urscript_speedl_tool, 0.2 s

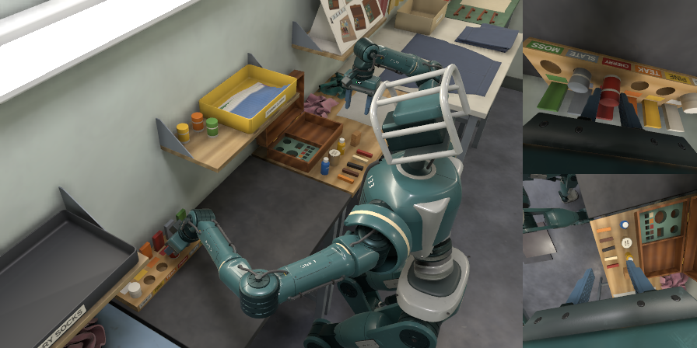R 325 876 1383, 0 100 1, -85 0 53, 58. L -258 1092 957, -49 82 29, -52 -1 -85, 32. Base. Camera 1958, 0 65 76, 100 0 0

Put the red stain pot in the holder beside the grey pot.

speedl(in_tool([0.000, 0.000, 0.000, 0.00, 0.00, 0.00]), a=5) # right
rq_move(120) # right
speedl(in_tool([0.014, -0.001, 0.020, 0.00, 0.00, 0.00]), a=5) # left
rq_move(204) # left
set_base([0.000, 0.000, 0.00])
